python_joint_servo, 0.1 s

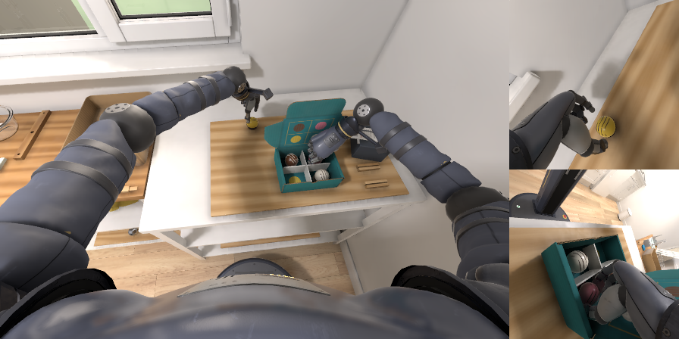R joints 41 44 -47 84 88 -80 -106, 519 -225 52, 32 6 -95, -56 82 -14, 26, tips 15 19 124, 15 75 126, 6 44 68, -10 41 60, -22 41 55. L joints 73 6 -87 47 64 -48 23, 703 4 82, -6 3 -100, -91 41 7, 38, tips 15 -10 125, 15 -84 126, 6 -43 74, -10 -40 66, -21 -39 59. Torso joints 782. Base. Camera 118 -1 638, 51 0 -86, -1 -100 0
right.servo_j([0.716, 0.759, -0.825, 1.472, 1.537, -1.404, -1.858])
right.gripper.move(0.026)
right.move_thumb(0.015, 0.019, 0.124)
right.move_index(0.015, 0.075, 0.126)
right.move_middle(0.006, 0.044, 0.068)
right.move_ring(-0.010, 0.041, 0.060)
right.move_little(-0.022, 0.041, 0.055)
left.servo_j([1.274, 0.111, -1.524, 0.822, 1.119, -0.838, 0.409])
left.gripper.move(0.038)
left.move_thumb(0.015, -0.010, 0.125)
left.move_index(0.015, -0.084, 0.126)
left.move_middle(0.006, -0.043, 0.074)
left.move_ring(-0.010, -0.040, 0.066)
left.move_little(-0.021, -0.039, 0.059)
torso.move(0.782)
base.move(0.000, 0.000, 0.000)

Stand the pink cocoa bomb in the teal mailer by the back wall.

right.servo_j([0.716, 0.759, -0.825, 1.471, 1.537, -1.404, -1.858])
right.gripper.move(0.011)
right.move_thumb(0.015, 0.023, 0.124)
right.move_index(0.015, 0.070, 0.124)
right.move_ring(-0.010, 0.042, 0.060)
right.move_little(-0.021, 0.041, 0.055)
left.servo_j([1.245, 0.086, -1.528, 0.771, 1.102, -0.811, 0.404])
left.gripper.move(0.041)
left.move_thumb(0.015, -0.009, 0.125)
left.move_index(0.015, -0.085, 0.126)
left.move_middle(0.006, -0.043, 0.073)
